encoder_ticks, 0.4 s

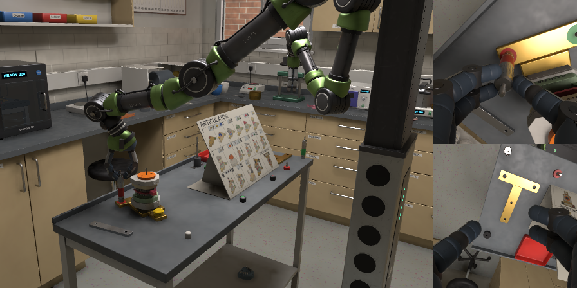R joints 32 4 134 -21 -102 -158, 387 -458 333, 0 0 -100, -42 91 0, 48, tips 0 -33 145, 12 32 147, -12 32 146. L joints 18 43 35 17 -109 29, 628 368 113, 6 5 -100, -70 -71 -8, 11, tips 0 15 145, 12 -12 145, -12 -14 146. Torso joints 837. Base. Camera -280 1204 590, 52 -81 -29, -84 -54 2
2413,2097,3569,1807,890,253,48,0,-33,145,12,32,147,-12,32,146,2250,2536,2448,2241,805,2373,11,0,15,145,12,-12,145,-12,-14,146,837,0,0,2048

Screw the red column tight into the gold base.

2413,2097,3569,1807,890,253,49,0,-34,145,12,32,147,-12,32,147,2193,2540,2442,1850,807,1703,0,0,10,143,12,-11,145,-12,-12,146,837,0,0,2048
